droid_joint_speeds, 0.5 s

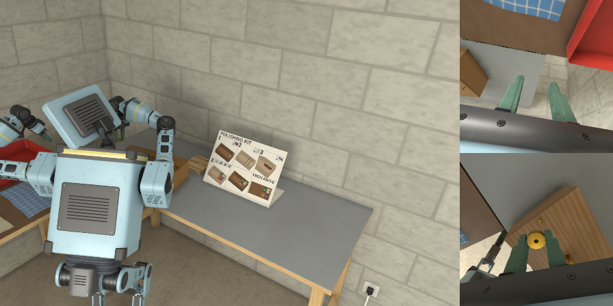R joints 144 -2 -84 72 109 -101 -152, 478 75 205, 1 0 -100, 75 -66 0, 26. L joints 146 97 -75 121 111 -95 -1, 377 432 220, 42 -26 -87, 52 85 0, 39. Torso joints 332. Base. Camera -1288 -626 1137, 88 4 -48, 8 -100 6

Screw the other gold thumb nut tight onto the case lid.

[-0.08, 0.03, -0.03, 0.08, -0.06, 0.06, 0.01, 1.00, 0.00, 0.00, 0.00, 0.00, 0.00, 0.00, 0.00, 0.64, 0.000, 0.000, 0.000, 0.000]
